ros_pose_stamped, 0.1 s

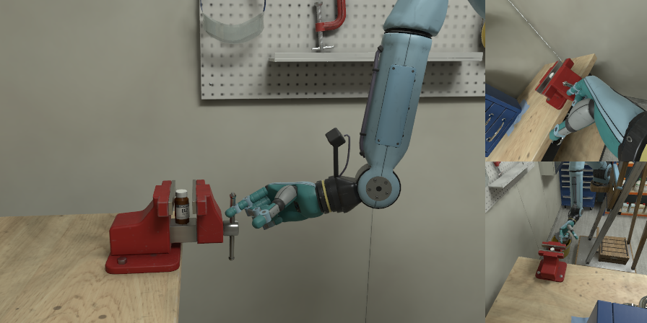R 381 586 96, -39 88 -29, 92 38 -9, 60, tips 15 -8 124, 11 91 127, 6 44 74, -10 40 66, -21 39 60. Camera -415 665 377, 97 -9 -23, -10 -100 0
pose: {position: {x: 0.3810, y: 0.5859, z: 0.0961}, orientation: {x: -0.469, y: -0.651, z: -0.302, w: 0.515}}
gripper: {position: 0.0604}
thumb: {thumb_x: 0.0150, thumb_y: -0.0081, thumb_z: 0.1243}
index: {index_x: 0.0115, index_y: 0.0910, index_z: 0.1268}
middle: {middle_x: 0.0064, middle_y: 0.0436, middle_z: 0.0742}
ring: {ring_x: -0.0100, ring_y: 0.0404, ring_z: 0.0662}
little: {little_x: -0.0215, little_y: 0.0393, little_z: 0.0597}

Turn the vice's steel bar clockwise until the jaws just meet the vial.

pose: {position: {x: 0.4425, y: 0.5873, z: 0.0814}, orientation: {x: -0.462, y: -0.656, z: -0.306, w: 0.513}}
gripper: {position: 0.0618}
thumb: {thumb_x: 0.0151, thumb_y: -0.0083, thumb_z: 0.1236}
index: {index_x: 0.0155, index_y: 0.0950, index_z: 0.1268}
middle: {middle_x: 0.0063, middle_y: 0.0437, middle_z: 0.0737}
little: {little_x: -0.0210, little_y: 0.0393, little_z: 0.0594}
